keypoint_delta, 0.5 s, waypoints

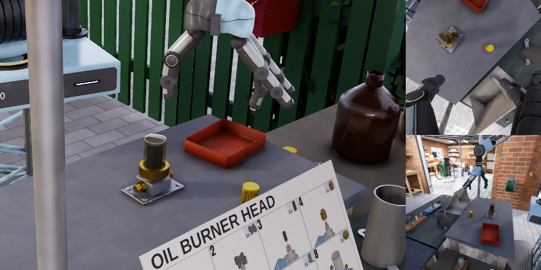R 50 422 1039, 1 100 -1, 99 -1 -14, 124, tips 0 -76 176, 30 124 158, 0 71 178, -30 124 158. Camera 688, 3 44 90, 100 -7 0

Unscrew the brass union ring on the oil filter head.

R424552579574499573423502429t500514500i500501499m500483500r500501499
